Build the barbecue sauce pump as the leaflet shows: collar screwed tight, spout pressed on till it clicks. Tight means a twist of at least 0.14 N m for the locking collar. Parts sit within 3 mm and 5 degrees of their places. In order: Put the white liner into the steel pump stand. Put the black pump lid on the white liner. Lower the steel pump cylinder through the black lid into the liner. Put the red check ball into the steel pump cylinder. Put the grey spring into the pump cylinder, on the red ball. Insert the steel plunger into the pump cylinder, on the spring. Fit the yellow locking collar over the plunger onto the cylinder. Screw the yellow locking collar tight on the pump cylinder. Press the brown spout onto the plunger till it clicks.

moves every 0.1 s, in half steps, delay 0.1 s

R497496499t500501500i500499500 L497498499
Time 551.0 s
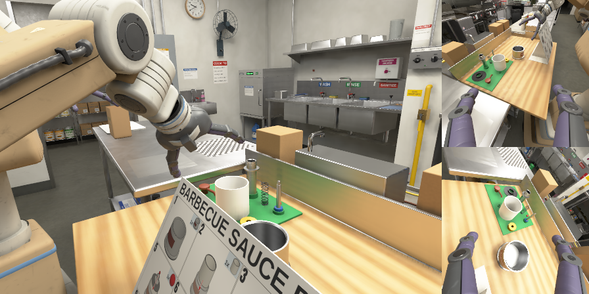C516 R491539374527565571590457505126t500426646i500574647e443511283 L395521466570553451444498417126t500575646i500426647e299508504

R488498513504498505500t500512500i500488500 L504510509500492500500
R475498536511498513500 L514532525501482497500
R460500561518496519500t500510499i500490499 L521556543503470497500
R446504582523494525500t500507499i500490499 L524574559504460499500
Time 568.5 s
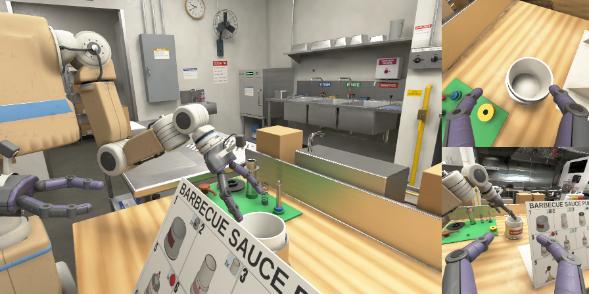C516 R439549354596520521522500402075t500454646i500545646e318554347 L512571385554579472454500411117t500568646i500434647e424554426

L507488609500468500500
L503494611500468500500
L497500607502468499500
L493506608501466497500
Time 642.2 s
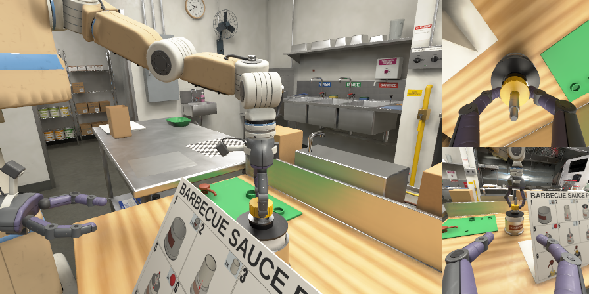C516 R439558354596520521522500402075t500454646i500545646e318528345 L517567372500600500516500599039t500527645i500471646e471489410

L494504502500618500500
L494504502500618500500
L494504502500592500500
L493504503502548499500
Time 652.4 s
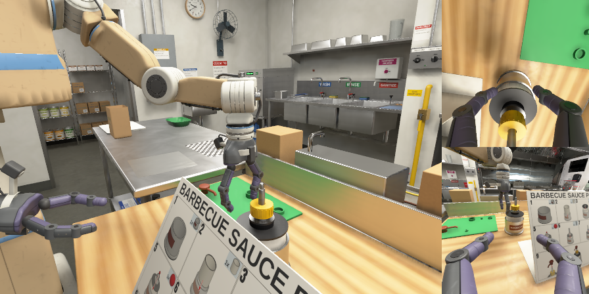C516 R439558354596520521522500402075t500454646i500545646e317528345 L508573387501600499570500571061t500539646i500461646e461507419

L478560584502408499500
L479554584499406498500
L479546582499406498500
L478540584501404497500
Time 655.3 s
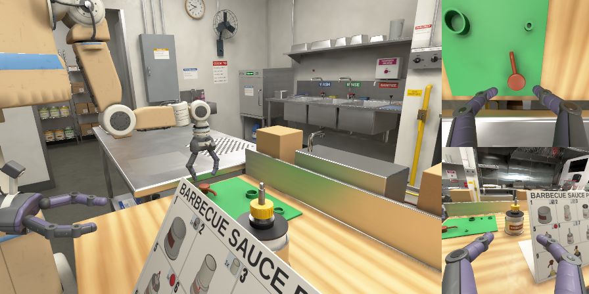C516 R439558354596520521522500402075t500454646i500545646e318528345 L480589470500600500416500445061t500539646i500461646e421529438

L496536500
L496530500
L496522500
L496510500
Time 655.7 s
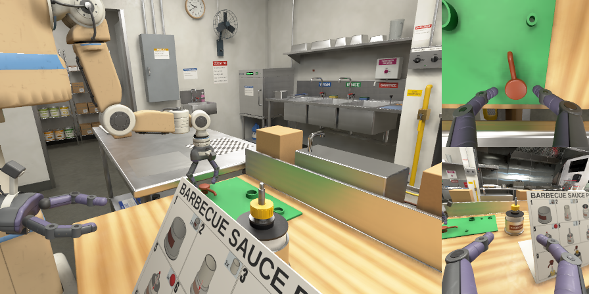C516 R439558354596520521522500402075t500454646i500545646e318528345 L480597470500600499417500444060t500539646i500462646e420529441

hold
hold
hold
Lt500495500i500505500
L496498501
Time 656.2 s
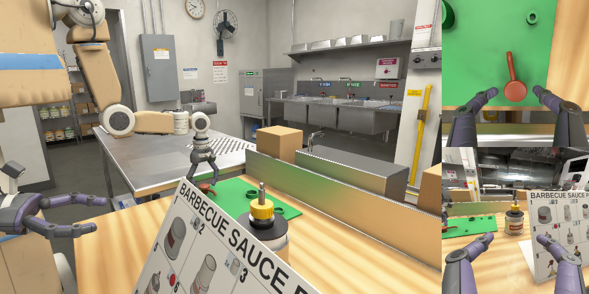C516 R439558354596520521522500402075t500454646i500545646e318528345 L480598470500600499417500444060t500539646i500462646e420529441

Lt500495500i500505500
Lt500495500i500505500
Lt500495500i500505500
Lt500495500i500505500
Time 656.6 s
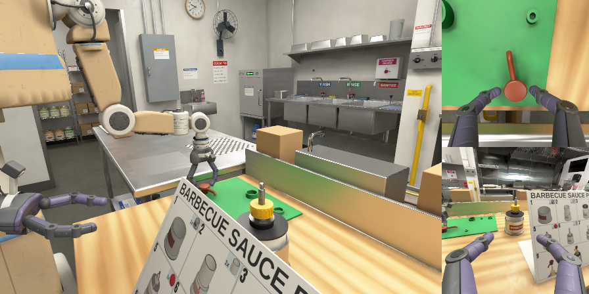C516 R439558354596520521522500402075t500454646i500545646e318528345 L480598470500600499417500444047t500532646i500468646e420529441

Lt500495500i500505500
Lt500495500i500505500
Lt500495500i500505500
Lt500493498i500510498
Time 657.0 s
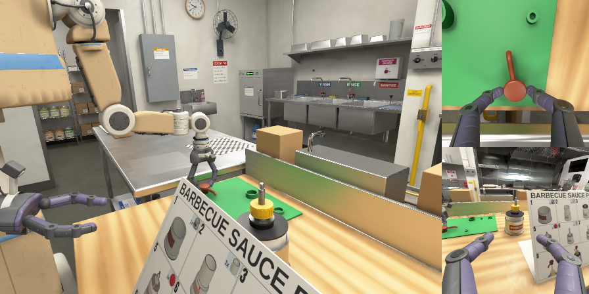C516 R439558354596520521522500402075t500454646i500545646e318528345 L480598470500600499417500444037t500526646i500473647e420529441

Lt500477491i500533486
Lt500464481i500550470
Lt500461477i500554463
L497494499t500461478i500554463
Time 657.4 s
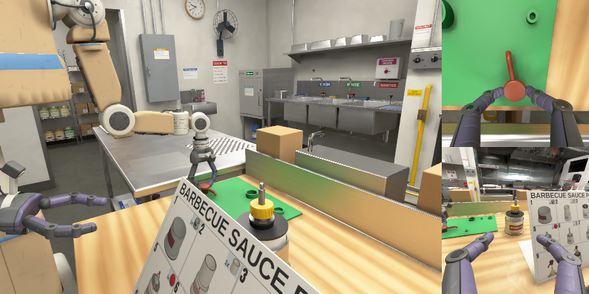C516 R439558354596520521522500402075t500454646i500545646e318528345 L480598470500600499417500444032t500523645i500475646e420529441

L503480490
L512462480500502500500
L532448466500512500500
L550444452500524500500
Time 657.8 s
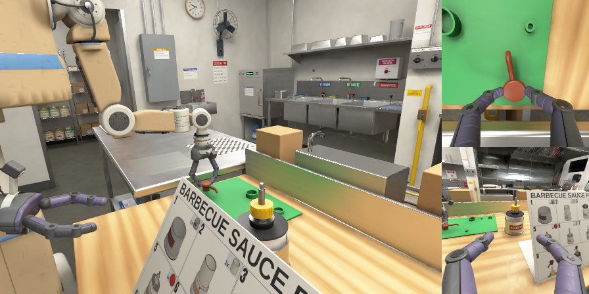C516 R439558354596520521522500402075t500454646i500545646e318528345 L481595468500600499417500445032t500523645i500474646e420529440

L565444442500534500500
L570446438500540500500
L570446433500544500500
L567448430500546500500
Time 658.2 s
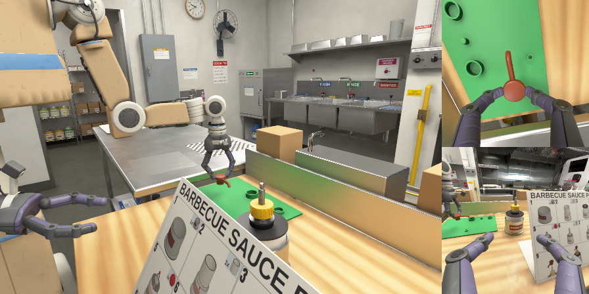C516 R439558354596520521522500402075t500454646i500545646e318528345 L496582455500600500405500469032t500523645i500474646e430527438

L564448427498550501500
L560448424498550501500
L556448420497552499500
L548450416499552498500
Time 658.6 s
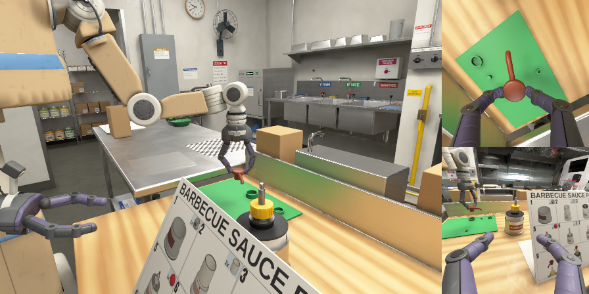C516 R439558354596520521522500402075t500454646i500545646e318528345 L511572439499600500400499505032t500523645i500474646e444522434

L542448410499552498500
L533448405498554501500
L524448402498554501500
L513448402498552501500
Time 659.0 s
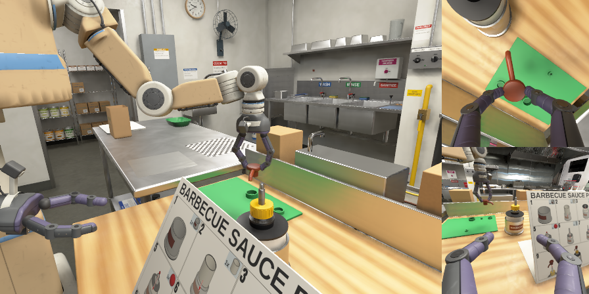C516 R439558354596520521522500402075t500454646i500545646e317528345 L520562420499600500410499544032t500523645i500474646e454514427

L505448399497550499500
L499450399499548498500
L492454400500546500500
L485456398498544501500
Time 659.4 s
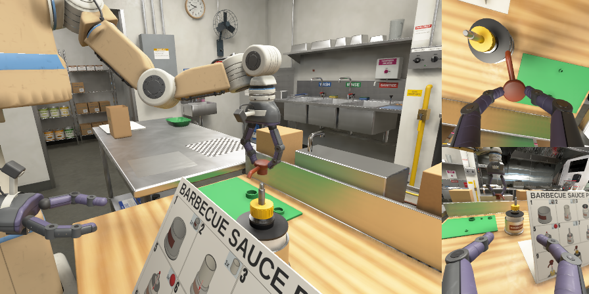C516 R439558354596520521522500402075t500454646i500545646e317528345 L522552398500600500432499573032t500523645i500474646e460507417

L482460402498540501500
L478466407500534500500i500555462
L478478423497524499500
L482490449497512499500
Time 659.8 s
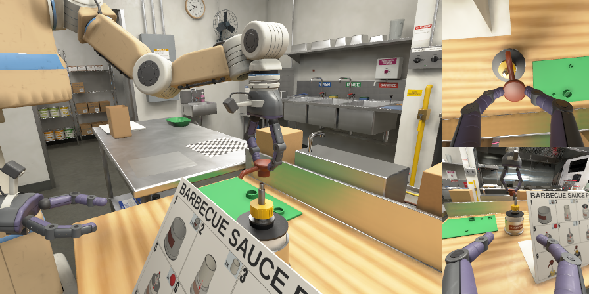C516 R439558354596520521522500402075t500454646i500545646e317528345 L520545379499600501453499588032t500523645i500474646e462500406

L490496474
hold
L496496501
hold
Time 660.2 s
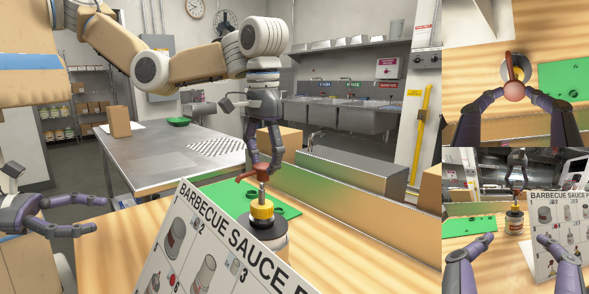C516 R439558354596520521522500402075t500454646i500545646e317528345 L518544372500600500458500591032t500523645i500474646e462498404

hold
hold
L494496502
hold
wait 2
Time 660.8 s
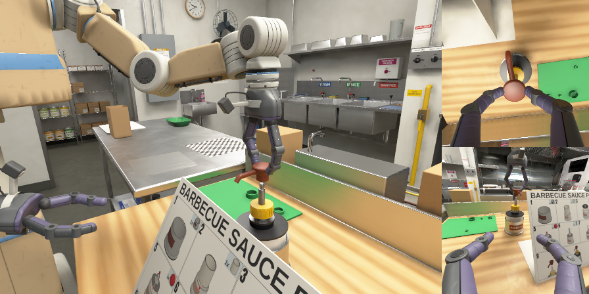C516 R439558354596520521522500402075t500454646i500545646e317528345 L518544372500600500458500591032t500523645i500474646e462498404

L493500503499502498500
L491504504
L491508504e501500504
L494512500e506496504
L496516500e505500507
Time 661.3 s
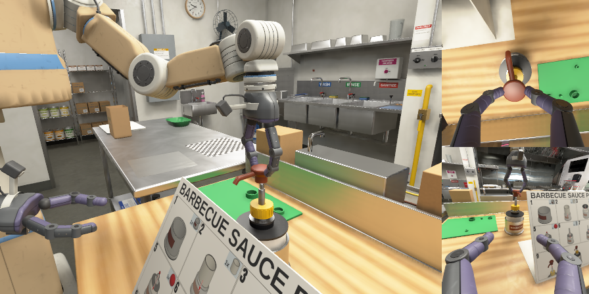C516 R439558354596520521522500402075t500454646i500545646e317528345 L517546373500600499459501591032t500523645i500474646e461500404

L496518501e504502509
L495516504e504502509
L494514502499500498500e503502507
L493520503
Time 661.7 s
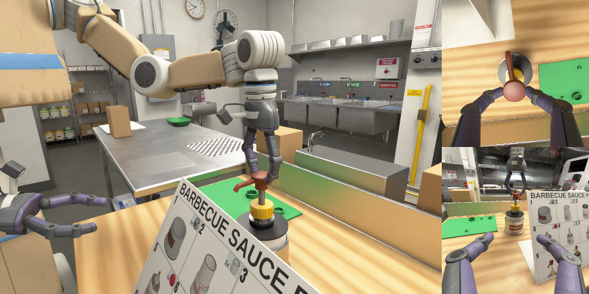C516 R439558354596520521522500402075t500454646i500545646e317528345 L517549372501600499458501591032t500523645i500474646e461500405

L491526504t500463480
L493526503t500462479i500555464
L494522502
L496510501
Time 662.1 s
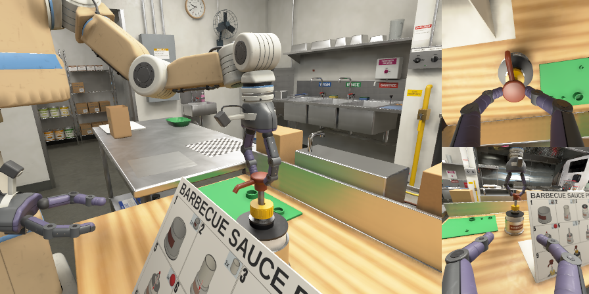C516 R438558354596520521522500402075t500454646i500545646e318528345 L517550372502600499458502591032t500522644i500474646e461500406

L496496501
L496484501
L496474501
L494474502
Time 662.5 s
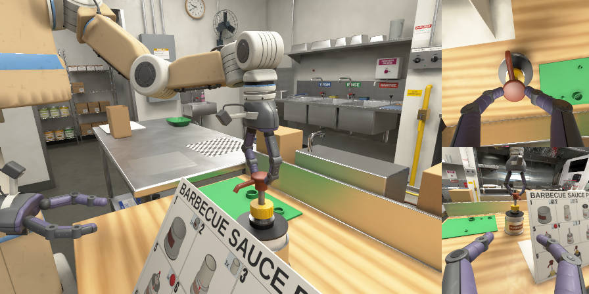C516 R439558354596521521522500402075t500454646i500545646e318528345 L517549372501600499459501591032t500522645i500474646e461500405

L492484501502500499500
hold
hold
L496502501
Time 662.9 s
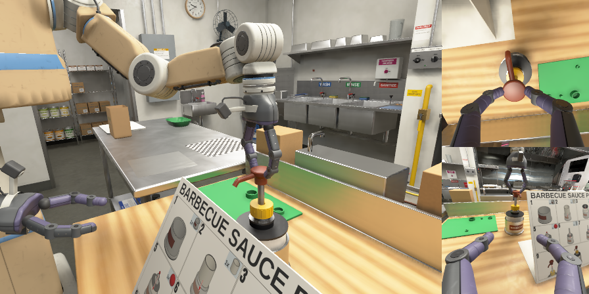C516 R439558354596520521522500402075t500454646i500545646e317528345 L517546372501600500458501591032t500522645i500474646e461500404

L496508501
L494510502
L494508502
L494508502
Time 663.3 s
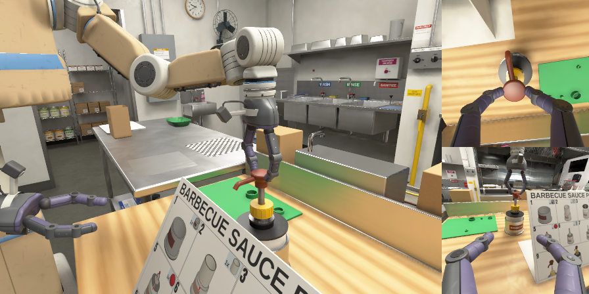C516 R439558354596520521522500402075t500454646i500545646e317528345 L517548372501600500459501591032t500522645i500474646e461500405

L494508502
hold
L494504502
hold
